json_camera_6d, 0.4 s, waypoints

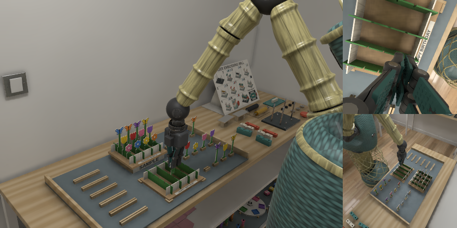R 13 190 1256, -5 90 43, 71 33 -62, 2. Base. Camera 833, 5 -91 -42
{"arm": {"position": [0.013, 0.190, 1.256], "rotation": [0.701, -0.274, 0.659, 0.712, 0.329, -0.620], "gripper": 0.002}, "base": [0.000, 0.000, 0.000]}

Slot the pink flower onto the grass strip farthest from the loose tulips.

{"arm": {"position": [-0.017, 0.210, 1.237], "rotation": [0.699, -0.275, 0.660, 0.713, 0.331, -0.618], "gripper": 0.000}, "base": [0.000, 0.000, 0.000]}
